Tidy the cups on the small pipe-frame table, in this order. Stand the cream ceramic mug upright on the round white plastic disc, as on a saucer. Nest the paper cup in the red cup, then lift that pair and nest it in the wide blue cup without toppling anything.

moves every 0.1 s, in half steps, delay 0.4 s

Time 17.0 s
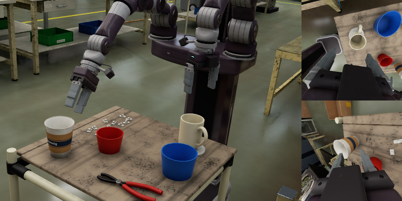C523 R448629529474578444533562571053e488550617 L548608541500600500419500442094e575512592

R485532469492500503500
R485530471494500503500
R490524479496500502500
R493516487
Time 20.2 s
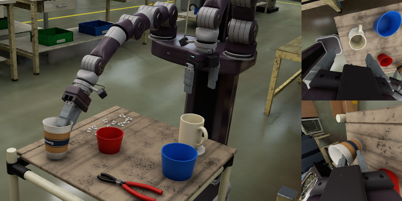C523 R442641517471572437530569565028e486577614 L548608541500600500419500442094e575512592

hold
R500498504500500500497
hold
R500498504500500500497
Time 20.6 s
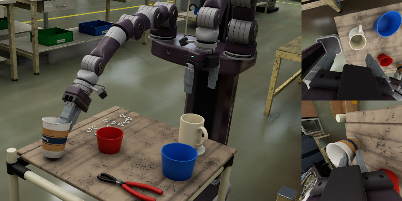C523 R442641517471572437530569565022e486577614 L548608541500600500419500442094e575512592

hold
R502496504498500500497
hold
R500498504500500500497
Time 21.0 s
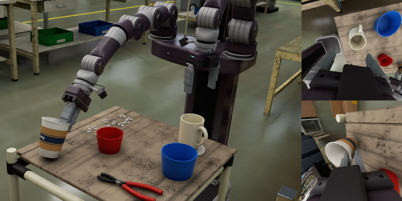C523 R442641517471572437530569566016e486577614 L548608542500600500419500442094e575512592

R500498502
R500498502500500500497
R502498504
hold
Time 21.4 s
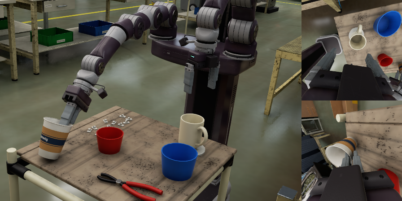C523 R442641517471572437530569565010e486577614 L548608541500600500419500442094e575512592

hold
hold
hold
R503478508502500500497
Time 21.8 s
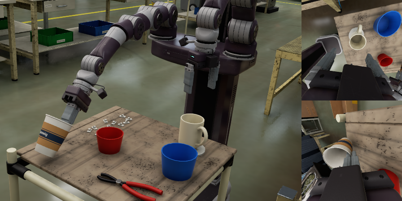C523 R442641517471572437530569565005e486577614 L548608541500600500419500442094e575512592

R505456512
R510436515504500498500
R516428521508500495507
R533426525511500493500
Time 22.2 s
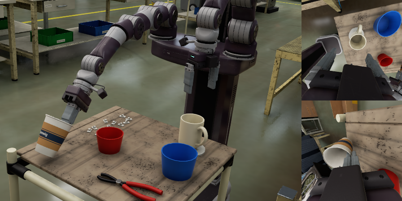C523 R442640517471572437530569566005e486574614 L548609541500600500419500442094e575512592

R549434529515500490500
R568452533521498488500
R586472536524498483500
R594486537524498483500
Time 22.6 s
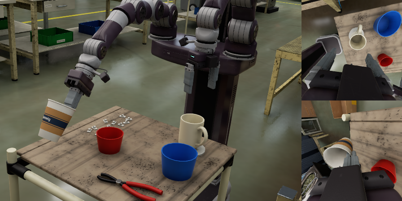C523 R446625521473576441532565569005e488557615 L548608542500600500419500442094e575512592

R596494537524498483500
R592500537522498484500
R584502534521496484500
R561502526517496488500
